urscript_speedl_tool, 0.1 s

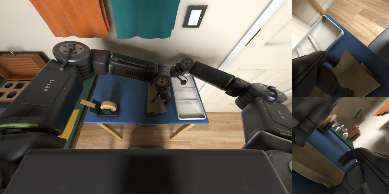R 71 482 392, -29 96 0, -96 -29 4, 62, tips 12 2 105, 20 76 105, 5 77 106, -8 34 54, -18 33 48. L 71 482 260, -44 90 1, -90 -44 4, 60, tips 13 -3 105, 20 -76 105, 5 -75 105, -9 -34 55, -18 -32 49. Base. Head 0 58. Camera 1332, 0 85 53, 100 0 0

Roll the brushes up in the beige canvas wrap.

speedl(in_tool([0.004, -0.001, -0.023, 0.18, 0.03, 0.01]), a=5) # right
rq_move(57) # right
set_thumb([0.000, 0.000, 0.000]) # right
set_index([0.000, 0.000, 0.000]) # right
set_middle([0.000, 0.000, 0.000]) # right
set_ring([0.000, 0.000, 0.000]) # right
set_little([0.000, 0.000, 0.000]) # right
speedl(in_tool([0.003, 0.015, -0.023, 0.27, -0.01, 0.01]), a=5) # left
rq_move(65) # left
set_thumb([0.000, 0.000, 0.000]) # left
set_index([0.000, 0.000, 0.000]) # left
set_middle([0.000, 0.000, 0.000]) # left
set_ring([0.000, 0.000, 0.000]) # left
set_little([0.000, 0.000, 0.000]) # left
set_base([0.000, 0.000, 0.00])
set_head([0.00, 0.00])
